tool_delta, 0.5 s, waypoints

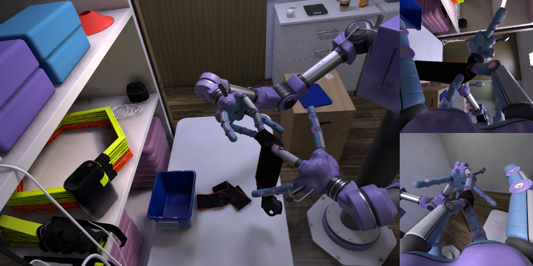R 92 588 578, 53 14 -83, -48 86 -16, 0, tips 0 -11 182, 116 0 177, 0 7 182, -116 0 177. L 142 614 525, -54 14 83, -57 -78 -24, 24, tips 0 22 179, 146 0 157, 0 -22 179, -146 0 158. Camera 1140, -10 69 71, 99 15 0

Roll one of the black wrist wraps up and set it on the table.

R500500500t500515492i500500500m500482491r500500500 L500500500500500500499t500500500i500500500m500501500r499500500
